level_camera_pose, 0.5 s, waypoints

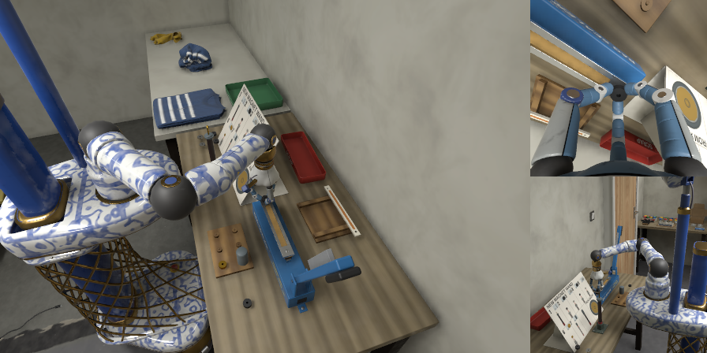R -17 777 709, 0 100 -1, -39 1 92, 19, tips 0 -17 146, 15 9 146, -16 8 146. Base. Camera 1642, -2 69 72, 100 2 0
R496694427500600499461501592019t500500500i500500500m500500500 B500500500

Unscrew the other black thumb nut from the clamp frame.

R495694427500600499401500515004t500511495i486490492m517493491
